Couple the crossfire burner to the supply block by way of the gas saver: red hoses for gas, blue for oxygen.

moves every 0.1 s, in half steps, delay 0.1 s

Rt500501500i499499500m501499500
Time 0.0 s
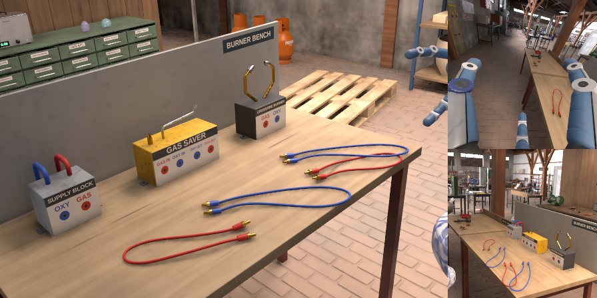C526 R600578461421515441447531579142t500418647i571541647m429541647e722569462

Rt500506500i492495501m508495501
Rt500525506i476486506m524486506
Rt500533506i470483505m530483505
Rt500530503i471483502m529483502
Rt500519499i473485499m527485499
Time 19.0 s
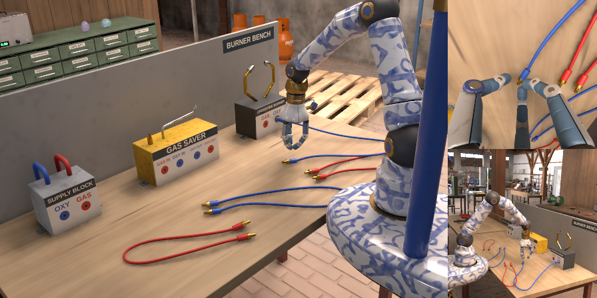C526 R548671594494600497514498401016t500470647i507504647m492504647e595559547

hold
R502502499
R509510491
R517524485
R525546482501502502500
R525560482
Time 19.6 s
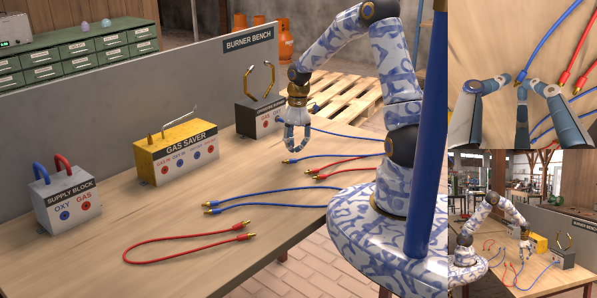C526 R550673592494600497514498401016t500470647i507504647m492504647e596558547

R516548488
R506530495
R502514499
hold
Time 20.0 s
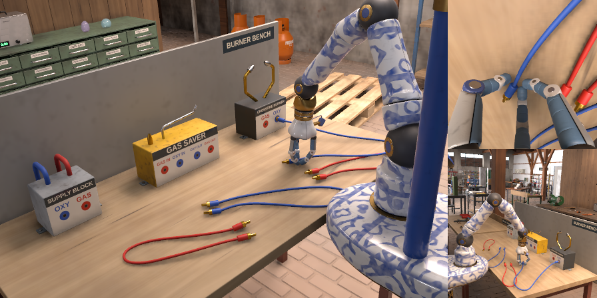C526 R554683590493600497513498401016t500470646i507504646m492504647e595561550

Rt500501500m501500499
Rm502499499
Rt500502500i498499500m503498499
R500504500t500504500i497498500m504498500
R500502500
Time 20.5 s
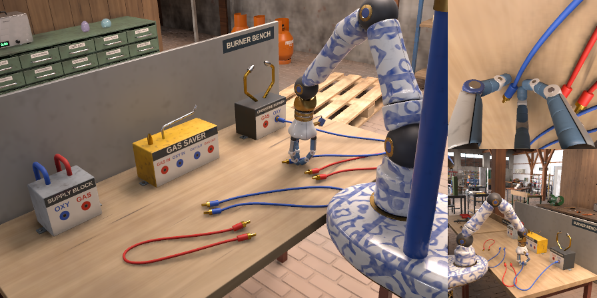C526 R554683590493600498513499401014t500470646i506504646m493504647e595561550

R500502500498502501500t500505500
Rt500505500
Rt500505500i497499500m504499499
Rt500505500i495498500m507497499
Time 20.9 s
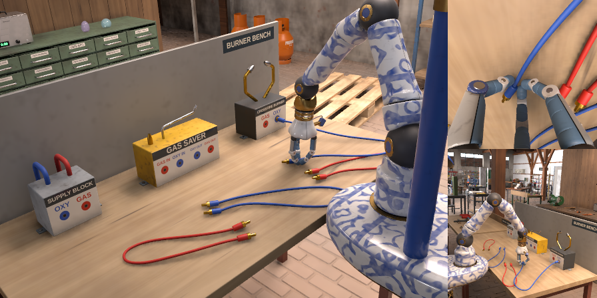C526 R554683589493600497512498401009t500476646i506503647m493503648e596561550

Rt500505500i495497500
R500504500t500506500i495497499
Rt500506499
R501504502t500507499i495498498
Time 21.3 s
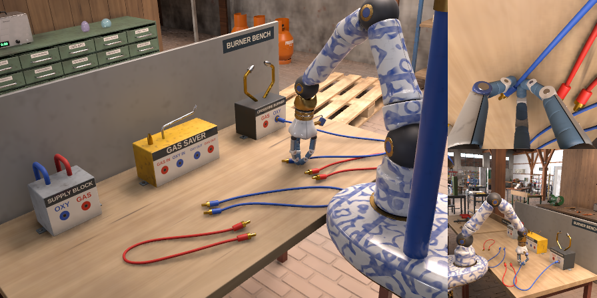C526 R554683589492600497512498401005t500480648i505502649m494502649e596560550

R501498502t500504498m507497496
R500486500t500508497i489494494m513494493
R500466500t500512495i483491490m518491489
R500450500t500509496i487493492m514493492
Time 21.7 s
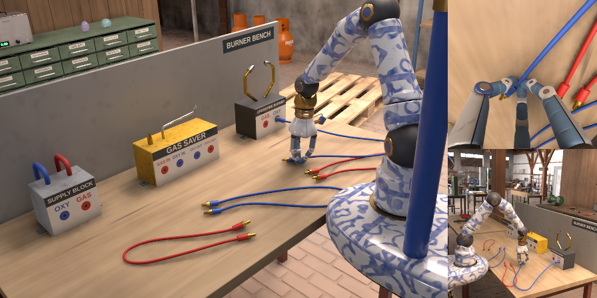C526 R554680589493600497512498401004t500481648i505502649m495502649e596560549

R500456500i488495493m512494493
R500470500i487494493
R500484500t500509496i486494492m514493492
Rt500511495i484493490m516492490
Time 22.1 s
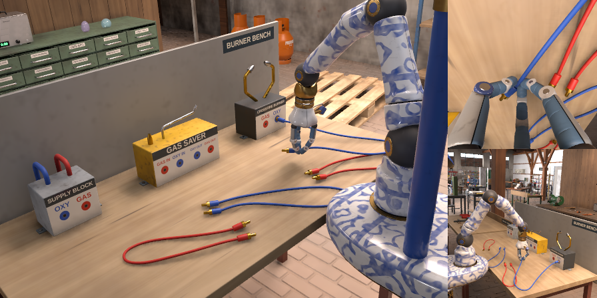C526 R554672589492600497512498401004t500481648i506501649m495502649e598556544

R500500500t500512495i483492490m517491490
Rt500513494i482491488m518491488
Rt500514494i480491487m520490487
R495498498
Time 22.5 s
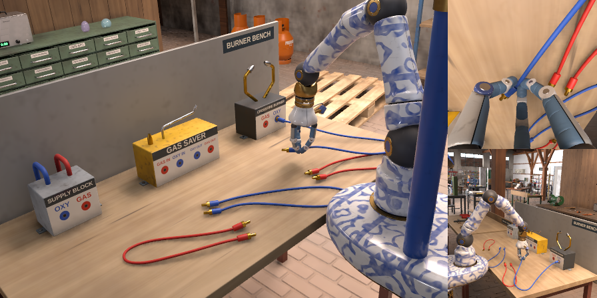C526 R554672589492600497512498401004t500482648i505501649m495502649e598556543

R485494496500502500500
R469488490500506500500
R447482480500512500500
R426480473500518500500
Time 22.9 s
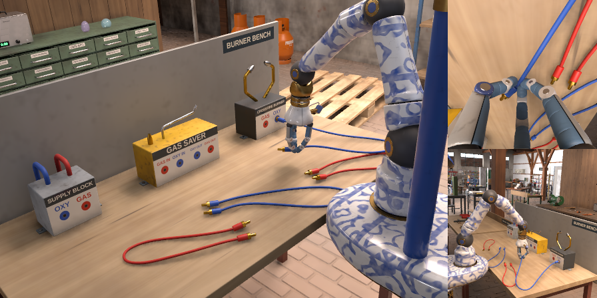C526 R549670588492600497509498400003t500482648i505501649m495502649e597556543

R411484468498524501500t500510496i484493491m515492491
R404490467498528501500t500507497i488495494m512494494
R404498467498530501500m512494493
R404502467498532501500i488495493
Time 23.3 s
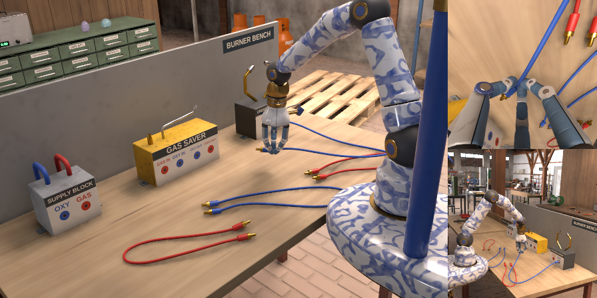C526 R529667581492600498490497401004t500481648i506501649m495502649e588557541

R403502466500534500500
R403502466501534502500
R404504467499534503500
R401506471499532503500
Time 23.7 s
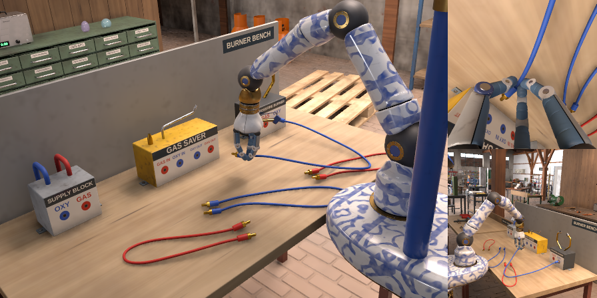C526 R505668573492600500462497407004t500481648i506501649m495502649e571563541

R398510479499528503500
R408514496499524503500t500508496i487494492
R425518519498520501500
R450516534501512502500t500510496i486494492m514493491
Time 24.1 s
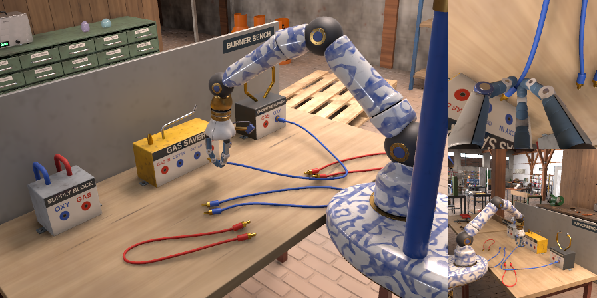C526 R486671571492600500447496415004t500481648i506501649m495502649e560570541

R470510529t500509497i487495493m513494493
R484504518t500510496i486494492m514493492
R493500510t500508497i487495493m513494493
Ri488495493m512494493
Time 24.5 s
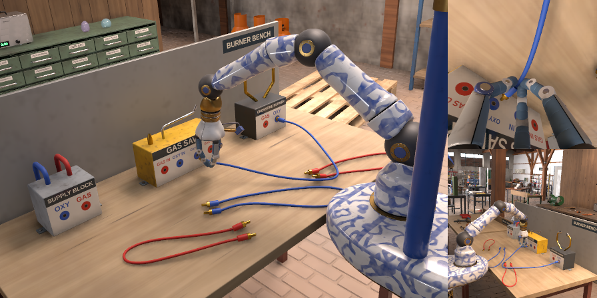C526 R480673577492600501444496417004t500482648i506501649m495502649e554578544

hold
hold
R500498504500504500500
R498496510
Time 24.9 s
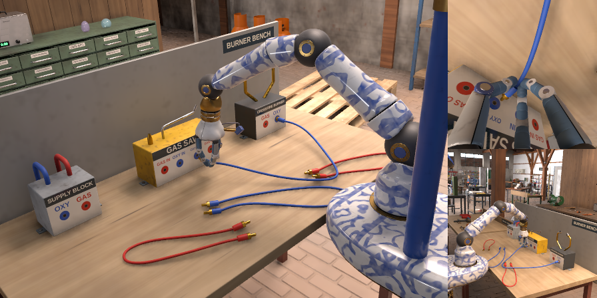C526 R480673577491600501444496417004t500481648i506501649m495502649e554578545

R494496511500504500500
R493496510500506500500
R493498508
R496500506
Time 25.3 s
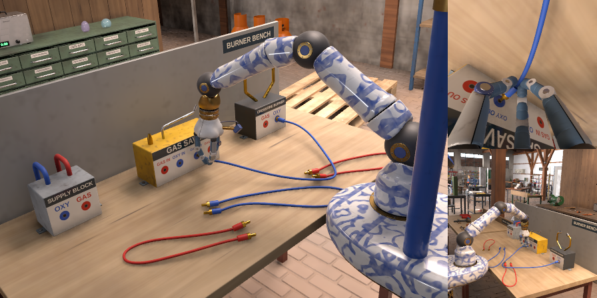C526 R479672580491600502441496419004t500481648i506501649m495502649e553579545

R496500506
R495498504
R494498505
R494498507
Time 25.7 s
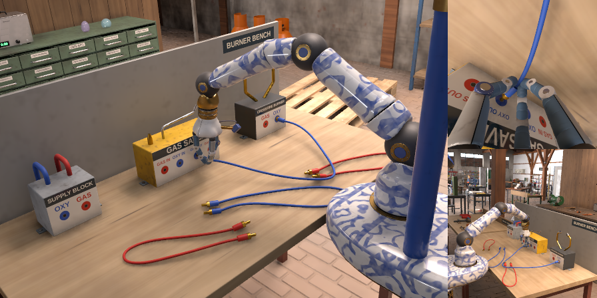C526 R478672581491600501441496420004t500481648i506501649m495502649e552581546

R497500503
Ri487494492
Rt500509496i486494492m514492491
Rt500511495i484493490m515492490
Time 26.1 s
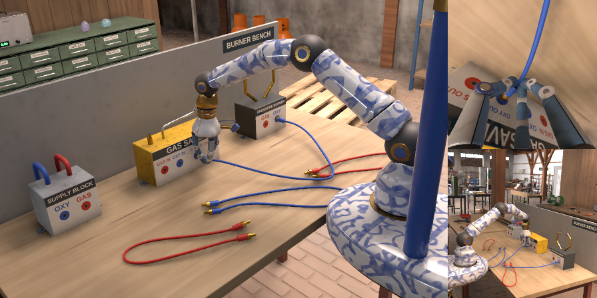C526 R478672581492600501441496420004t500482648i506501649m495502649e552582546

R499500503501500502500t500513494i481491488m519490487
R497500503505500506500t500520490i473487480m526485480
R496500506512500512500t500524487i468484474m531483474
R493498510517500514500
R492498510518500516500
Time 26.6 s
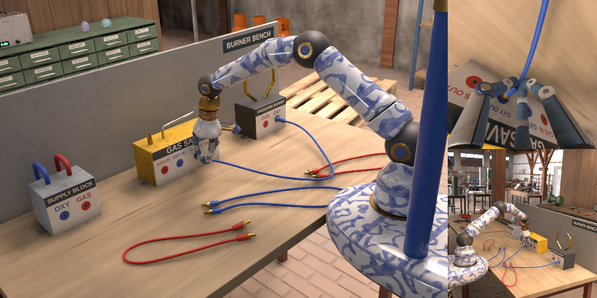C526 R477673582486599507441497419002t500483647i505501649m496502649e553579545

R491500513m531482473
R489498518504502505500
R485498520
R485498520
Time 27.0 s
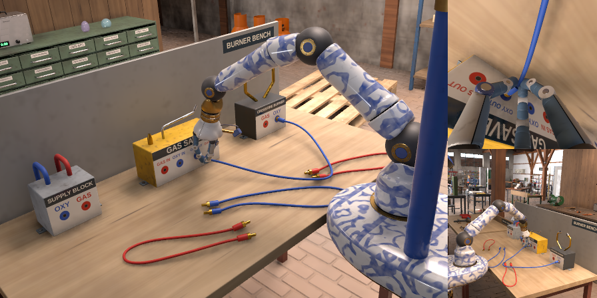C526 R476673583481597513440499420002t500483647i505501649m497503649e554577543

R489500518
hold
R488498517
hold
R492500510i468484474
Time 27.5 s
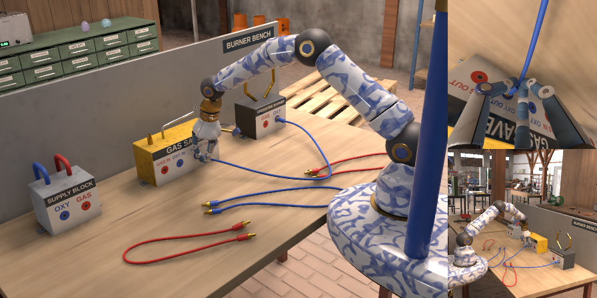C526 R476672584482597513440499420002t500483647i505501649m497503648e554578543

R498500505
R500498500
R503498497
R503498497
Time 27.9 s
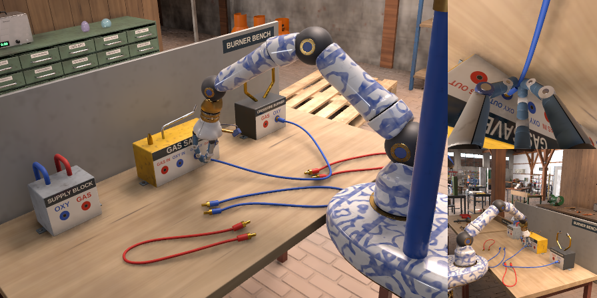C526 R476673583481597513440499420002t500483647i505500649m496502649e554576543

R503498497
hold
R503500497
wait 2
Rt500491499i503505500m495503500
Ri504505501
